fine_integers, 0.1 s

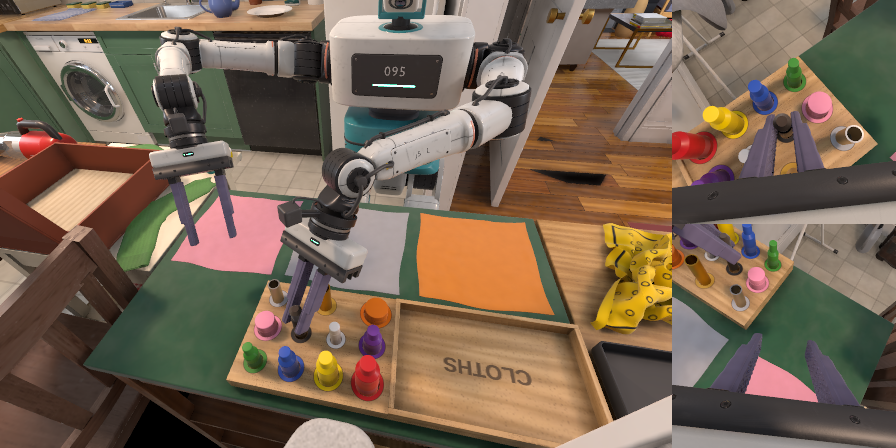R 572 -293 133, 51 26 -82, 45 -89 0, 60. L 684 -96 80, 49 -26 -83, -47 -88 0, 20. Base. Camera 913 46 553, -69 -19 -70, -22 97 -5
57210,-29319,13303,-27924,-6662,-8718,5995,68367,-9592,8021,27972,-6921,8379,1978,0,0,0

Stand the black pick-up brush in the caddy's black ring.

57213,-29310,13311,-27923,-6665,-8720,5995,68369,-9583,7552,27972,-6918,8382,1165,0,-6,-2
